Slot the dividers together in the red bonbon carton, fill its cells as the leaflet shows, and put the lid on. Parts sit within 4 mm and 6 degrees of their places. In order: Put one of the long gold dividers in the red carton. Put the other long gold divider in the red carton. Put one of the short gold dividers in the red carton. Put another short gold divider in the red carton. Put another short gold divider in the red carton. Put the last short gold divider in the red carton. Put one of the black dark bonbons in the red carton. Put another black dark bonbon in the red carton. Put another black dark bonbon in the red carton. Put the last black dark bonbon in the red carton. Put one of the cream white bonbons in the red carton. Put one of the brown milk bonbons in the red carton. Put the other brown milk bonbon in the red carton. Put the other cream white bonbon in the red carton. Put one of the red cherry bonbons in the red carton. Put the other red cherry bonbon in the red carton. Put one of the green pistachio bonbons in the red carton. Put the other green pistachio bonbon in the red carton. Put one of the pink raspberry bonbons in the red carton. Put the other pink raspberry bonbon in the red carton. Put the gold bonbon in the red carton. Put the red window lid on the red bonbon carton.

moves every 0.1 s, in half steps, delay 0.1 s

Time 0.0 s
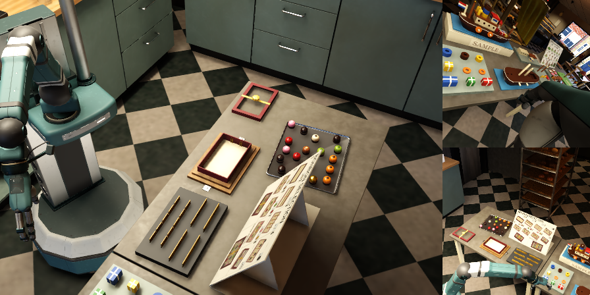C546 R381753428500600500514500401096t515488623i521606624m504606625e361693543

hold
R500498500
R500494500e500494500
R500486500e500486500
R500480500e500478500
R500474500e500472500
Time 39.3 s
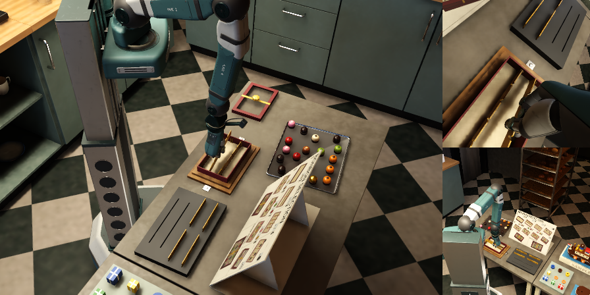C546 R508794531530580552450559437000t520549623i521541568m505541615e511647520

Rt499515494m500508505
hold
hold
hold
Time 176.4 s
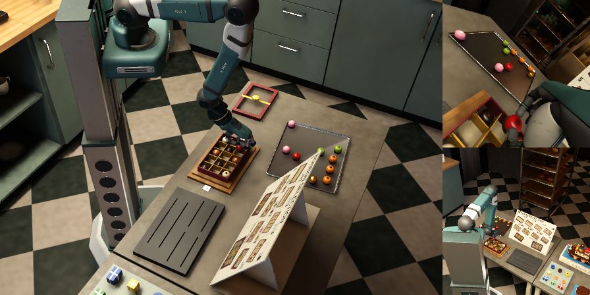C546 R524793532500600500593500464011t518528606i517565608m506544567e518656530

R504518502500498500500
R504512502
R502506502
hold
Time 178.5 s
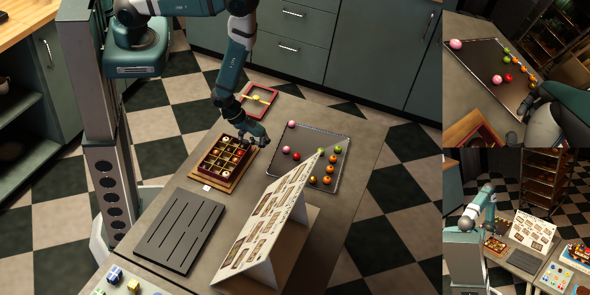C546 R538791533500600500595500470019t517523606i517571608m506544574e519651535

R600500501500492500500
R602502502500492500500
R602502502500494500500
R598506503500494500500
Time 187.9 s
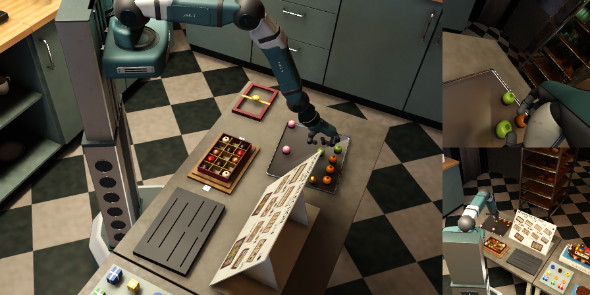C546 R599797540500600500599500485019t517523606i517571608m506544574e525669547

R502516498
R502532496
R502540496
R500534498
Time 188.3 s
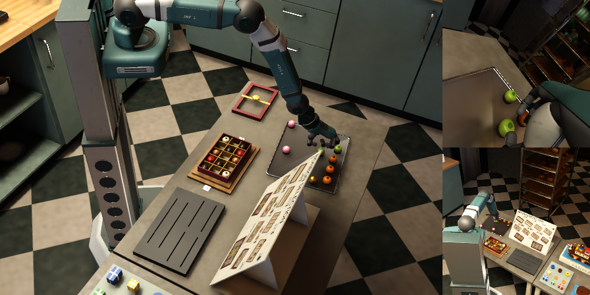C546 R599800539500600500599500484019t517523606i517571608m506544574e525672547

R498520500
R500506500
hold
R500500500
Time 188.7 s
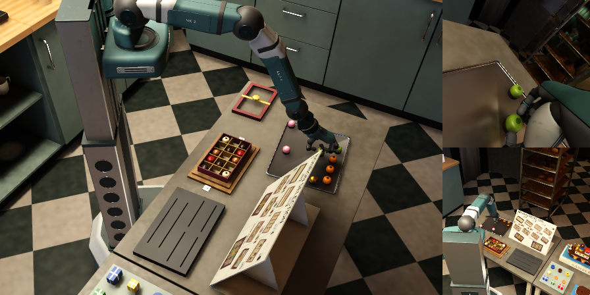C546 R599805539500600500599500484019t517523606i517571608m506544574e525677547

Rt500506500i500494500
Rt500507500i500498499
Rt500503500i500497499m500500498
Rt501507500i501495500m499500500
Ri501495500
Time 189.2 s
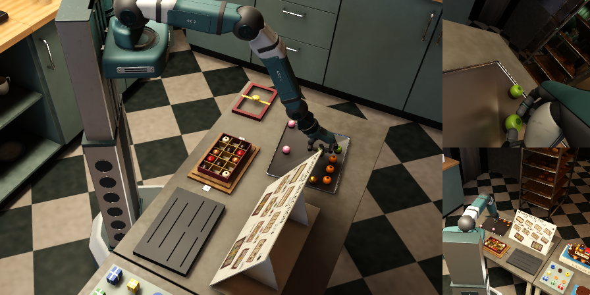C546 R599805539500600500599500484013t517528606i517568608m506544574e525677547

R500500502t500501500i500500501m500500501
Rt500498498i500498498m501500500
Rt500498498i500497498m501500497
Rt500501499i500495499
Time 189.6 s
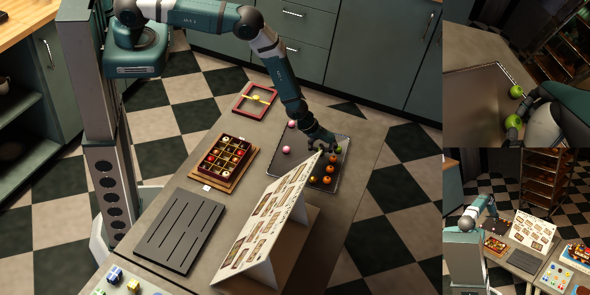C546 R599805539500600500599500484011t517529607i517567608m506544574e525677547

Ri500497500m500500497
Rm500500497
Rm500500497
R500498498m500500497
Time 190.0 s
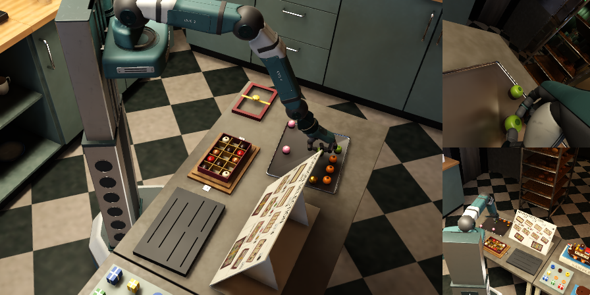C546 R599805539500600500599500484011t517528606i517565608m507544571e525677547

R500484498m500500497
R498462498
R490436499
R474422502
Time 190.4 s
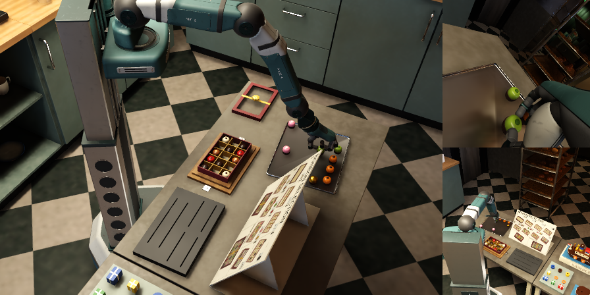C546 R599801539500600500599500484011t517528607i517565608m507544566e525673547

R440442502
R407474505500502502500
R391494506
R387498504500504500500
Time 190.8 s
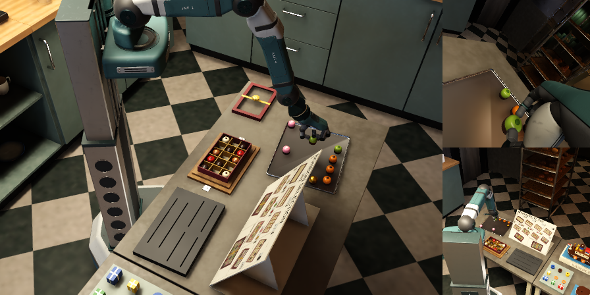C546 R587789539501600500599499484011t517528607i517565608m507544566e523656546

R385500503500504500500
R385500503500504502500
R387500504502504502500
R387500504502506502500
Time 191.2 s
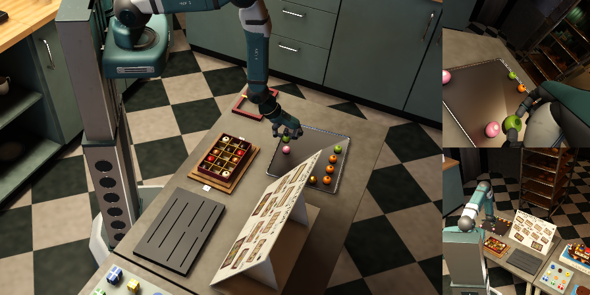C546 R563789540501600500598499481011t517528607i517565608m507544566e521649545

R387498504500506502500
R387498502500506502500
R387500502500506500500
R389502504500508500500
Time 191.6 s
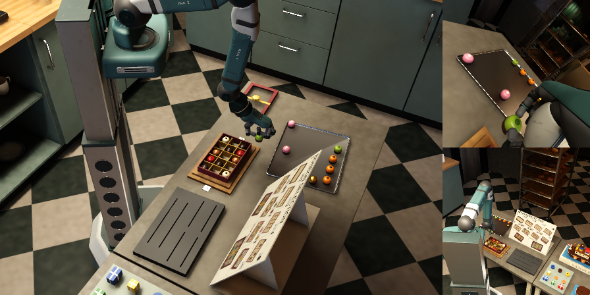C546 R538788541500600500597500477011t517528607i517565608m507544566e520648541

R389502504500510502500
R393504502500510502500
R415510502500508500500
R444516501500506500500t501503499i501496498
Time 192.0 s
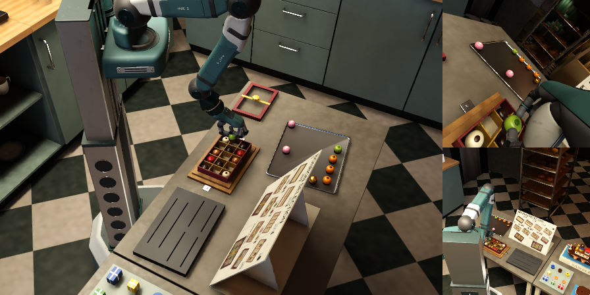C546 R515788541500600500596500471011t517528607i517565608m507544566e520655536

R472522499
R492526499
R500526500
R500526500
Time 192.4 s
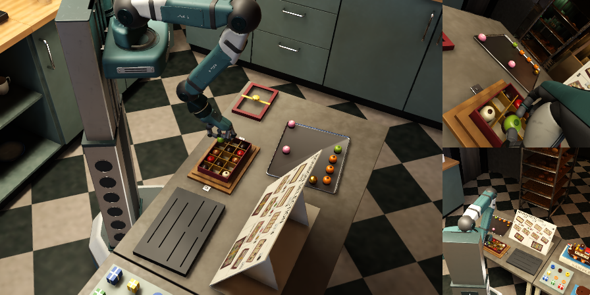C546 R507793541501600500595499468011t518528607i518565608m507544566e521664533

R502522502
R502516502500498500500
R502508502
hold
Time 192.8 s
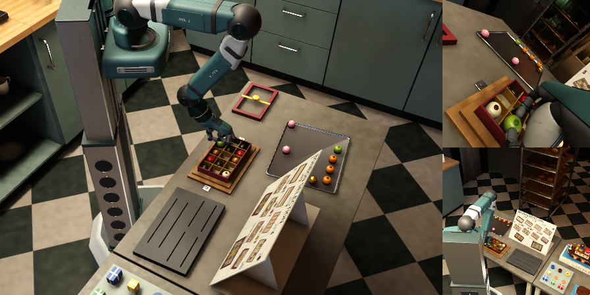C546 R507797542500600500595500468011t518528607i518565608m507544566e521668533

hold
R500500500
Rt500502499i500497499
Rt500501500i500499500
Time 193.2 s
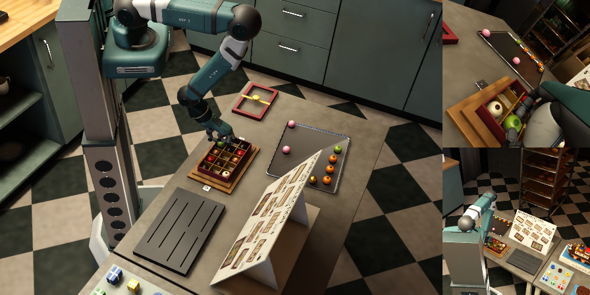C546 R508798542500600500595500469011t518528607i518565608m507544566e521669533

Rt500499500i500501500
Rt500496500i500503500
Rt500494501i500505500
Rt499496500i499505500m500500503
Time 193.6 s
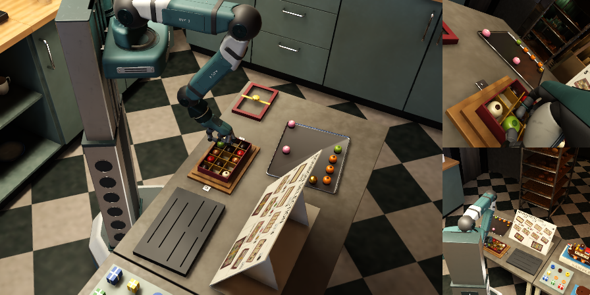C546 R508798542500600500595500469012t518527607i518565608m507544566e521669534

Rm500500505
Rt499500499m500500506
R500496500m500500505
R500482500
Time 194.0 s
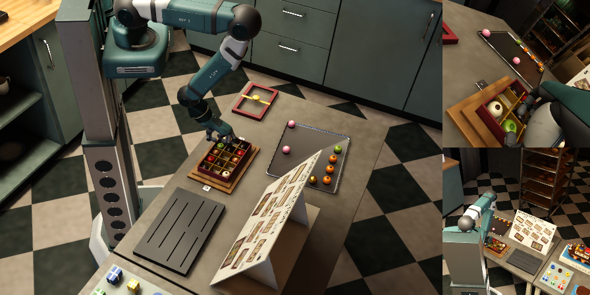C546 R508798542500600500595500469019t517523607i517570608m507543571e521669534

R506468499
R538466500500496500500
R574472501500492500500
R599486499500490502500m499500501
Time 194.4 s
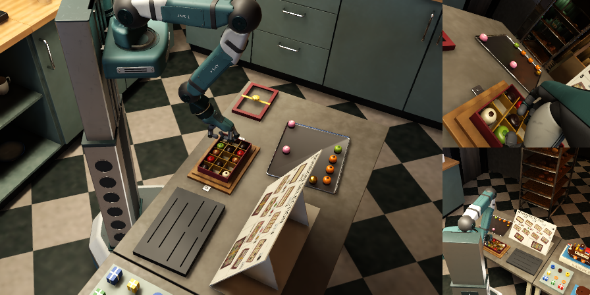C546 R511792542501600500595499470019t517523606i517571608m507543573e521661535

R608496500500490502500
R612498500500490500500
R612498500500492498500
R612500500500494500500
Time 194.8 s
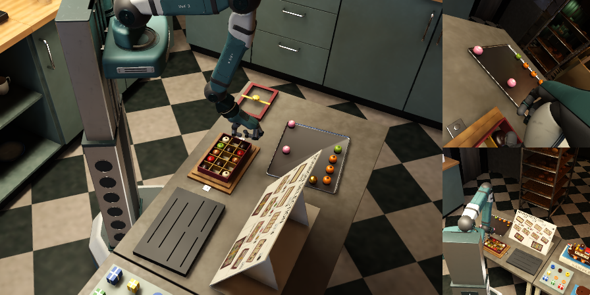C546 R533791542500600500597500477019t517523606i517571608m506543574e521651541

R614500503500494500500
R612500502500494498500
R612500502500494498500
R612500500500496500500
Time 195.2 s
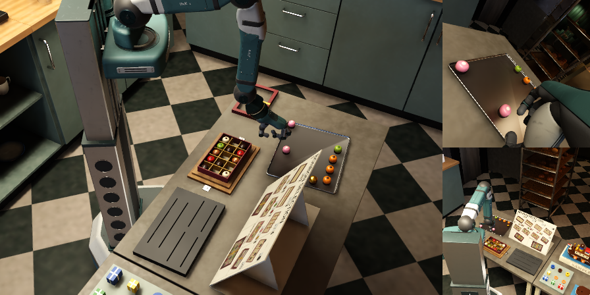C546 R558791542500600500598500482019t517523606i517571608m506543574e521650545

R612498500500496500500
R610500500500496498500
R610500500500496498500
R610500500
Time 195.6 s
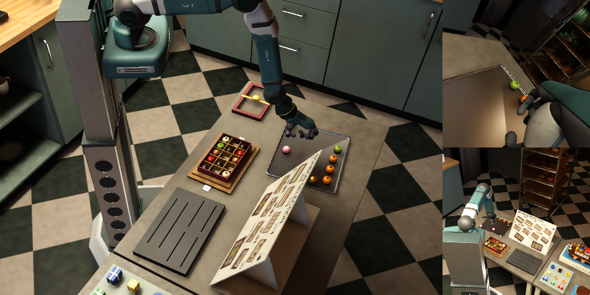C546 R582791543500600500599500485019t517523606i517571608m506543574e523656548

R611500498500496498500
R611504498
R602508500
R566522498500498498500
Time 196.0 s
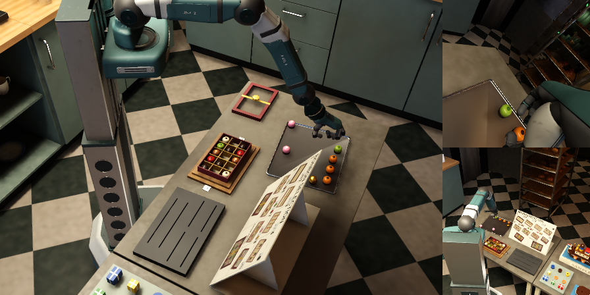C546 R606791543499600500599501487019t517523606i517571608m506543574e525668549

R530534499
R508526501
hold
hold
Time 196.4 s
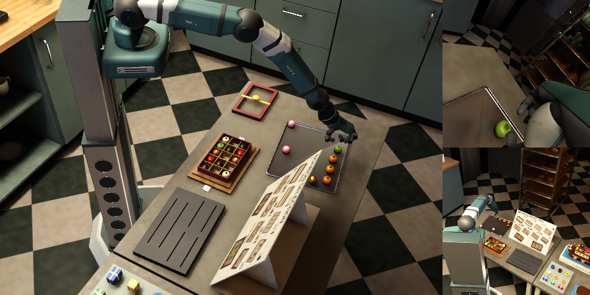C546 R615796543500600500599500488019t517523606i517571608m506543574e525681550

hold
hold
hold
R500502498
R500502496
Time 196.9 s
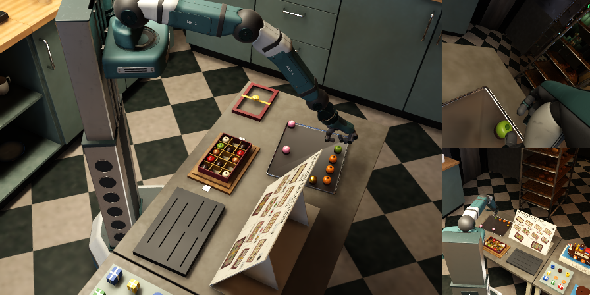C546 R615796543500600500599500488019t517523606i517571608m506543574e525681550

hold
R500500500500500500500
hold
hold
R502516500
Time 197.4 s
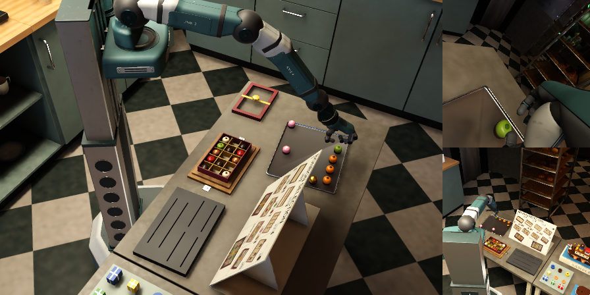C546 R615797543500600500599500488019t517523606i517571608m506543574e525682550

R504532500
R504538500
R502532500
R500520500
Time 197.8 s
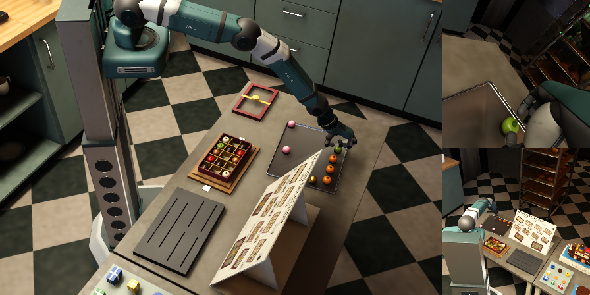C546 R616803543500600500599500488019t517523606i517571608m506543574e524689550

hold
R500500502
R500500502
hold
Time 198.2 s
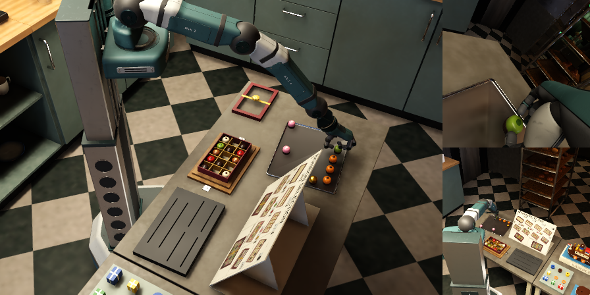C546 R616805543500600500599500488019t517523606i517571608m506543574e523692550

hold
Rt501511500i501489500
Rt500502499i500498499m500500499
Rt500503500i500496500m501500500
Rt500498499
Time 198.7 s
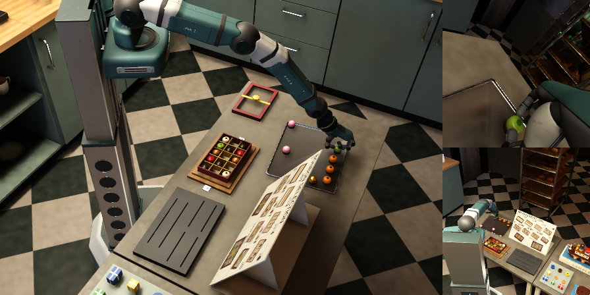C546 R616805543500600500599500488012t517528607i517566608m506543574e523692550

Rt500500499i501496499m500500498
Rm500500497
Rt500501500i501496499m500500497
Rt500502500m500500497
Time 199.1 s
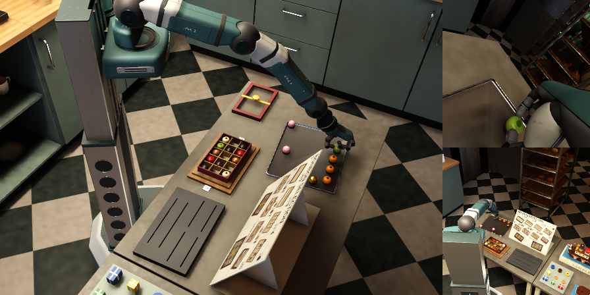C546 R616805543500600500599500488013t517526606i518564607m506543572e523692550

Rm500500497
Rm500500497
R500492498m500500497
R500474498m500501498
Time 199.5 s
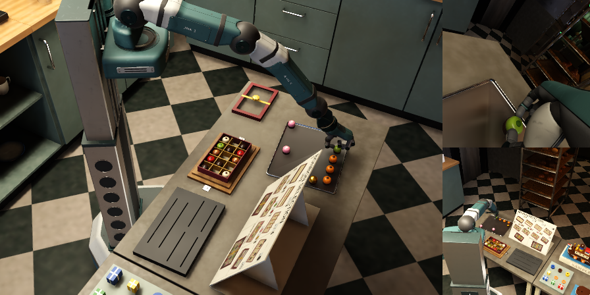C546 R616805543500600500599500488012t517527606i518565608m506543569e523692550

R494448497
R484422497
R459428490500502500500
R424460479500506502500
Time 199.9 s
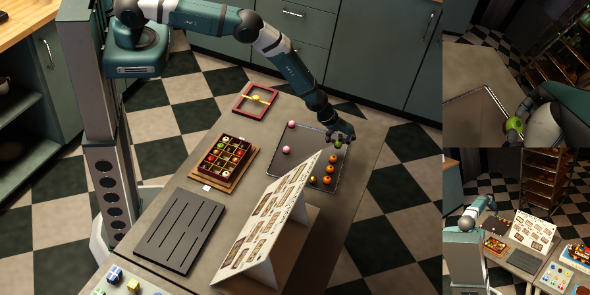C546 R615795542501600500599499488012t517527607i518564608m506544567e525678550

R398486474500508502500
R390496474500508502500
R390498472500508502500
R390500472500510502500
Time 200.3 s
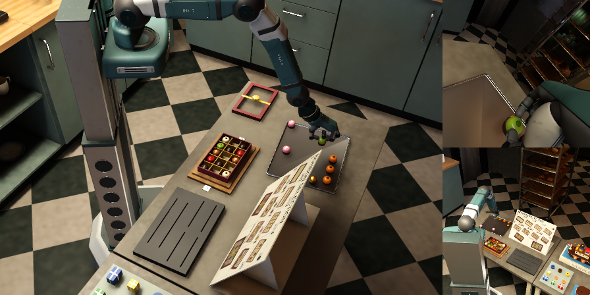C546 R595789537501600500599499483012t517527607i518564608m506544567e523660546

R390500470500512502500
R390500470500512502500
R389498467500512502500
R388500469500512502500
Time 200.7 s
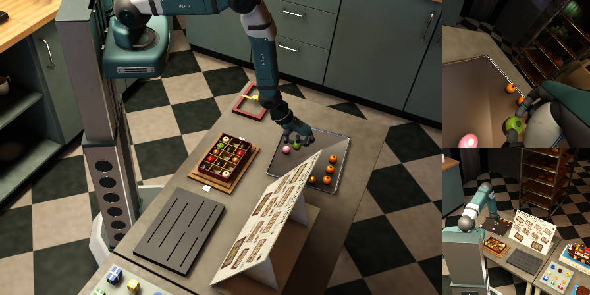C546 R575789532501600500597499477012t517527607i518564608m506544567e520651540

R390500470500514500500
R391500468500516500500
R391498468500518502500
R390500470500518502500
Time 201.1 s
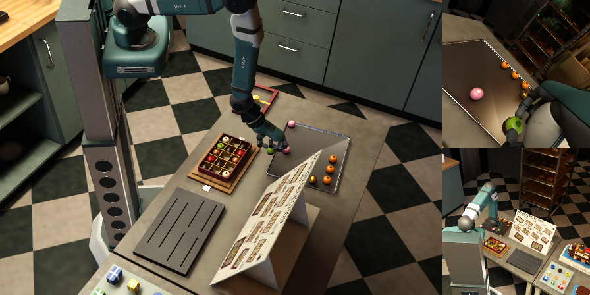C546 R548788525501600500594499465012t517527607i518564608m506544567e517648532

R392502470500520502500
R392502470500522502500
R406506473500520500500
R430512479498516500500
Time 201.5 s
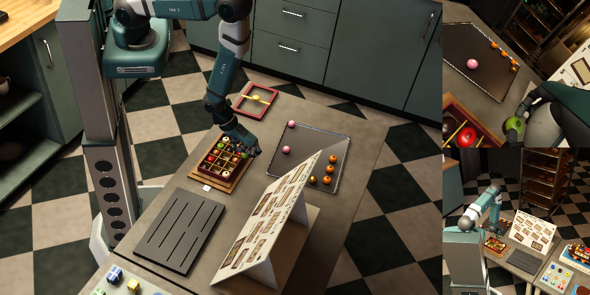C546 R525788519500600500588500452012t517527607i518564608m506544567e512649521

R457518486
R481524492500504502500
R494526495
R498528498
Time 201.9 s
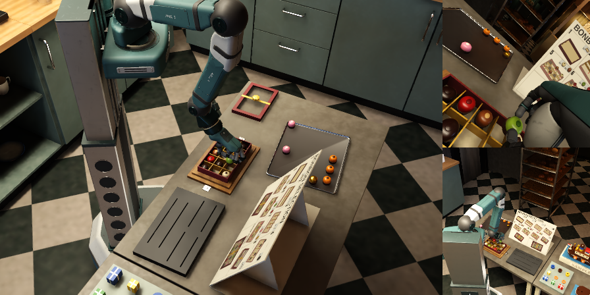C546 R515791516500600499584499446012t517527607i518564608m506544567e510655515

R502524500
R504520502
R504512502500498500500
hold
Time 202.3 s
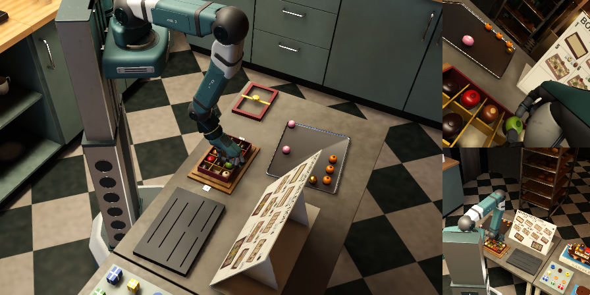C546 R515797516500600500584500445012t517527607i518564608m506544567e511660514

hold
hold
Rt500501499i500498499
Rt501500500i500499500
Rt500498500i500502500
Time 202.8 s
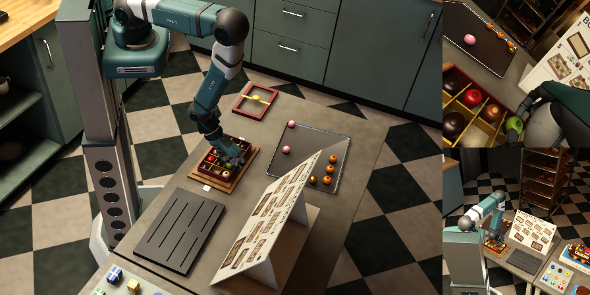C546 R515798516500600500584500446012t517527607i518564608m506544567e511661514

Rt499495501i500505500
Rt499496500i499507500m500500501
Ri499505500m500499504
Rt500500499m500499505
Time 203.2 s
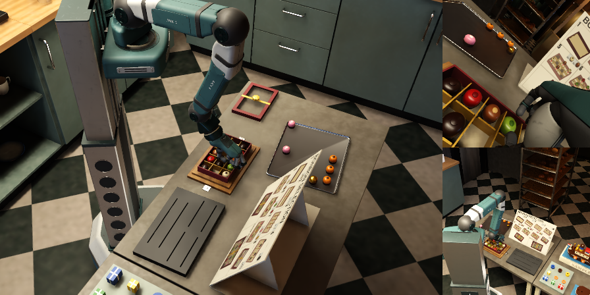C546 R515798516500600500584500446018t517523607i518569608m506544567e511661514

Ri500500499m500500505
R500492500m500500504
R500478500
R511468511500494500500
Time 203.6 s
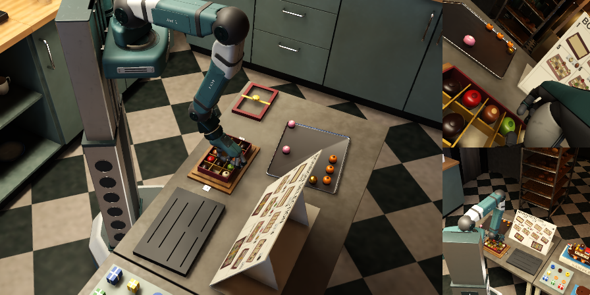C546 R515796516500600500584500446019t517523606i517571607m506544573e511660514

R533466533500486500500
R553474553500478500500
R568488565500472500500
R574498571500470500500
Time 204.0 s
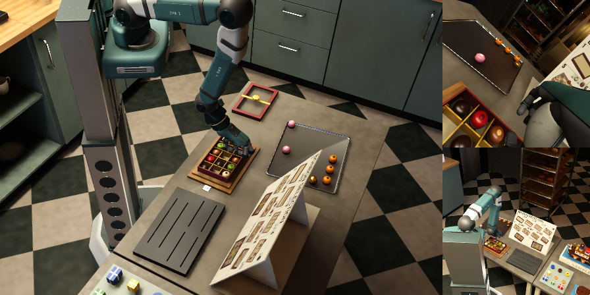C546 R523790524500600500590500457019t517523606i517570607m506543574e514653522

R573502575500472500500
R575502577502474500500
R577500578502474500500
R577500578500476498500
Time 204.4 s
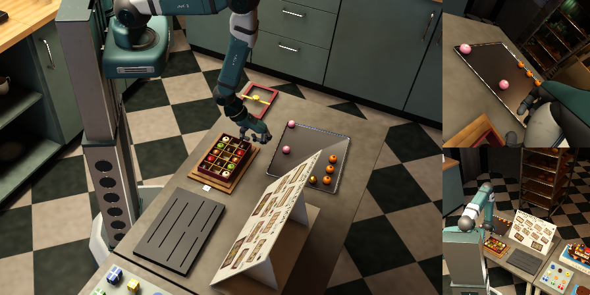C546 R539791539500600500597500476019t517523606i517570607m506543574e520651538

R575500577500478498500
R573500577500478500500
R573500575500480500500
R573500577502482500500
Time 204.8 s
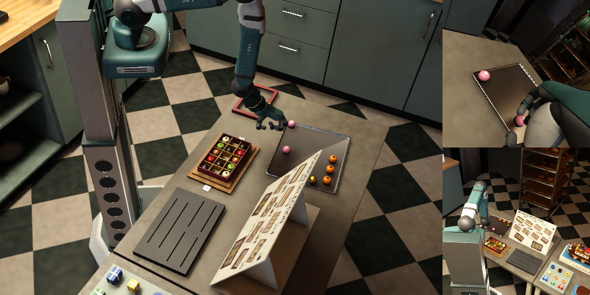C546 R555791555500600499600500493019t517523606i517570607m506543574e522650552

R573500577502484498500
R574502573500484498500
R572508571500484500500
R555518555500488500500
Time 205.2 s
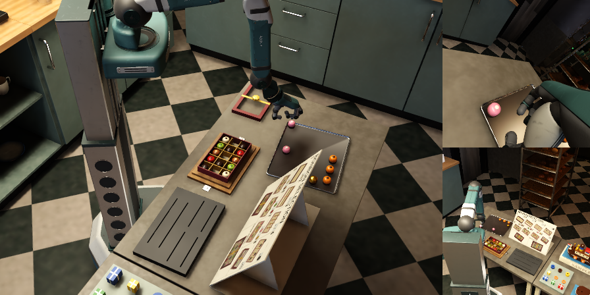C546 R571792571500600500600500506019t517523606i517570607m506543574e523652563

R527528531
R507528511
R500514504
hold
